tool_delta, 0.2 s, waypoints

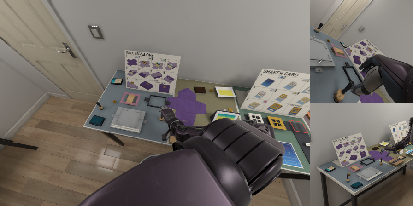R 45 573 279, -16 89 42, -37 -45 81, 47, tips 13 9 105, 18 69 106, 3 69 105, -10 70 102, -23 69 93. Base. Head -29 57. Camera 701, 0 84 54, 100 0 0

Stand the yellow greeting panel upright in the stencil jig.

R396508495497486519476t500513500i500489500m500488500r500488500l500490499 B500500500 E499498
